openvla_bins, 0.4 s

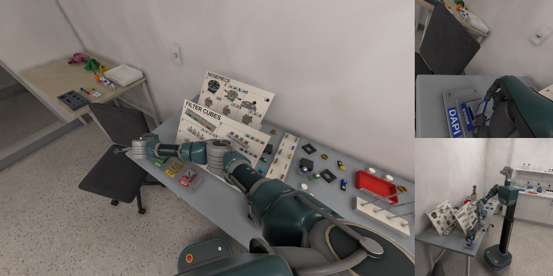R -309 49 775, -8 49 87, -20 -86 47, 16, tips 17 25 106, 17 67 108, 6 45 63, -10 42 56, -22 42 51. Base. Head -14 51. Camera 678, 0 -63 -78

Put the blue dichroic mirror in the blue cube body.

128 130 130 106 130 124 3 128 128 128 128 128 128 128 128 128 128 128 128 128 128 128 128 128 128 128 128
